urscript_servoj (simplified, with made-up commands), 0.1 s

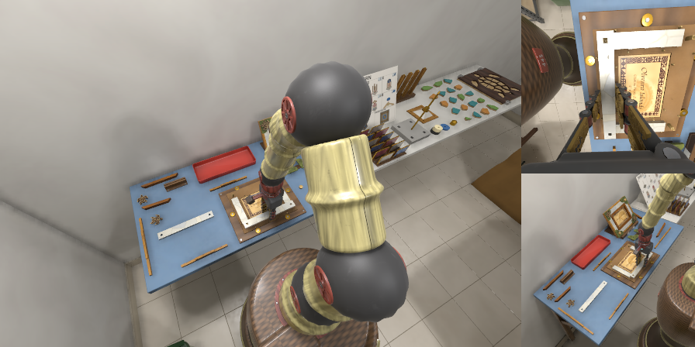R joints 15 -2 43 120 0 19 80, 364 -88 57, 0 0 -100, 100 -9 0, 28. Torso joints 268. Base. Camera 38 153 899, 50 -30 -81, -52 -86 0
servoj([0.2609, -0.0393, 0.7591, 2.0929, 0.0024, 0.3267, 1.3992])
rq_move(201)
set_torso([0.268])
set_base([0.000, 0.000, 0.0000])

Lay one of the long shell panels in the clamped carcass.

servoj([0.2616, -0.0343, 0.7648, 2.0910, 0.0023, 0.3167, 1.3986])
rq_move(254)
set_base([0.000, 0.000, -0.0001])
